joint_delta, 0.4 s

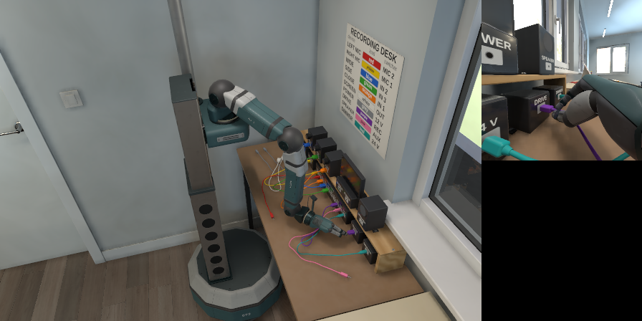R joints 51 103 82 -87 44, 440 -410 43, 79 -30 -54, 0 -88 48, 0, tips 15 38 123, 16 54 124, 6 44 70. Torso joints 802. Base. Camera -84 -1329 1219, 11 79 -60, 97 -21 -9

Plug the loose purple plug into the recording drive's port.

R497500494506500500t500503500i500498500m500500498 B500500500
